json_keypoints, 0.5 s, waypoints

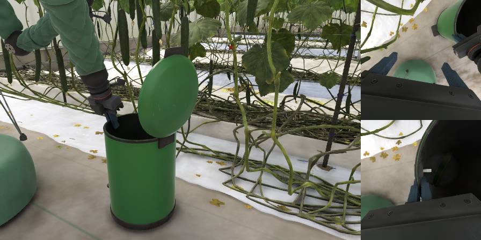R 610 -119 331, 22 25 -94, 73 -69 -2, 5. L 541 46 555, 0 0 -100, 0 -100 0, 110. Camera 623 -1047 698, 23 90 -37, 97 -25 -1
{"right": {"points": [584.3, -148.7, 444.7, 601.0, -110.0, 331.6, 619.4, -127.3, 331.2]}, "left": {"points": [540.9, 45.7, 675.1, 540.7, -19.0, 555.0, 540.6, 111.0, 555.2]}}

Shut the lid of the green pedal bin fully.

{"right": {"points": [564.1, -136.1, 465.4, 585.2, -99.2, 352.8, 600.0, -112.8, 352.9]}, "left": {"points": [540.3, 46.1, 675.1, 540.3, -18.7, 555.0, 540.2, 111.3, 555.2]}}
